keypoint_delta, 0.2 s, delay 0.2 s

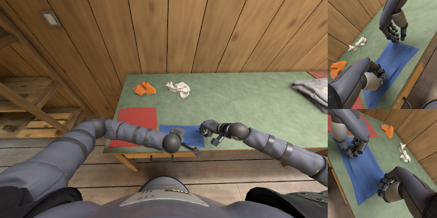R 238 604 285, 0 100 0, -51 0 86, 5, tips 15 37 124, 21 57 126, 4 57 125, -13 57 121, -28 58 109. L 85 612 246, 0 100 0, -40 0 -92, 0, tips 16 -50 120, 22 -58 126, 5 -51 124, -13 -54 122, -29 -57 110. Base. Head 0 52. Camera 1453, 0 79 62, 100 0 0

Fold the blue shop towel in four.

R496494523507498475497501514t500490500i500509500m500510500r500511500l501511500 L471487533492499471504501518t499523504i499491500m499484502r500487500l502488499 B500500500
